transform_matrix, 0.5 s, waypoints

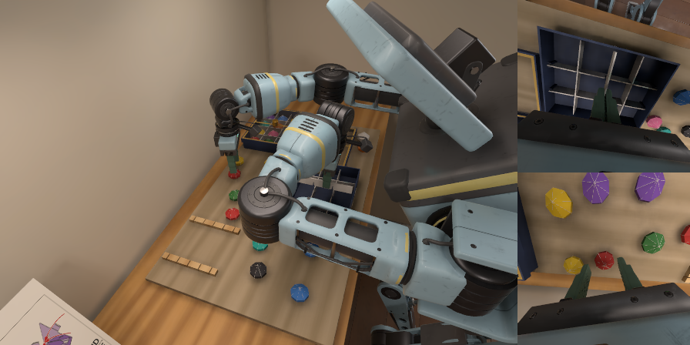R 654 -66 66, 0 0 -100, -32 95 0, 49. L 357 -53 77, 4 1 -100, -2 100 1, 1. Base. Camera 231 609 693, 34 -68 -65, -92 -38 -9
right matrix: -0.946 -0.323 0.002 0.654 -0.323 0.946 0.004 -0.066 -0.003 0.003 -1.000 0.066; gripper: 0.049
left matrix: -0.999 -0.017 0.036 0.357 -0.016 1.000 0.006 -0.053 -0.036 0.005 -0.999 0.077; gripper: 0.001
base: 0.000 0.000 0.000

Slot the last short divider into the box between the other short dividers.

right matrix: -0.946 -0.323 0.001 0.654 -0.323 0.946 0.003 -0.066 -0.002 0.003 -1.000 0.045
left matrix: -1.000 -0.016 -0.003 0.354 -0.016 1.000 0.006 -0.053 0.003 0.006 -1.000 0.066; gripper: 0.000
